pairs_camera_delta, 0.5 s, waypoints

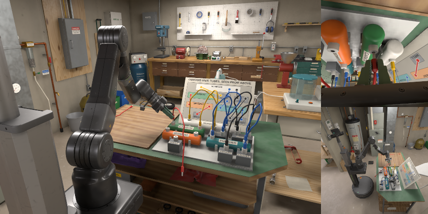R 60 49 1208, 72 68 14, 13 -33 93, 13. Base. Camera 1445, -2 -94 -33

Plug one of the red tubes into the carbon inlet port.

position x=+0 y=+6 z=+1 grip=-12 | base forward=+0 left=+0 turn_left=+0.0
